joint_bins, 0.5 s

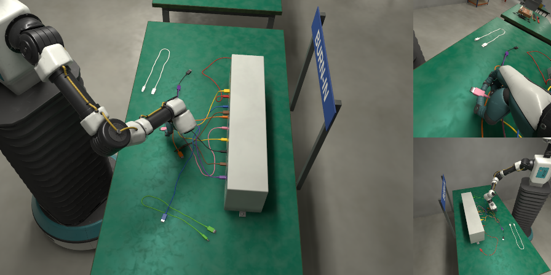R joints -19 57 93 98 -59 -53, 276 -398 38, -21 22 -95, 73 69 0, 4, tips 18 32 107, 18 57 109, 7 45 63, -10 42 56, -22 42 51. Torso joints 439. Base. Camera -389 -1089 1344, 46 34 -82, 62 -78 3

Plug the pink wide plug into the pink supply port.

133 111 145 70 164 227 0 129 128 127 128 128 128 128 128 128 128 128 128 128 128 128 128 128 128 128
